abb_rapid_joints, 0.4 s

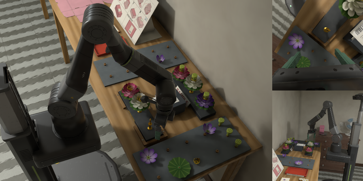R joints 19 31 100 1 49 20, 432 -196 940, 0 1 -100, 64 77 1, 110. Torso joints 466. Base. Camera 65 -868 2060, 23 61 -76, 94 -34 0
MoveAbsJ [19.1,31.0,100.4,0.8,48.5,19.9], vmax, fine, tool0;
g_MoveTo 110.0;
Set_torso [465.7];
Set_base [0.0,0.0,0.0];

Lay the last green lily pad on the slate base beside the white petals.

MoveAbsJ [29.1,39.9,91.0,0.3,48.9,10.3], vmax, fine, tool0;
Set_base [0.1,0.2,0.0];
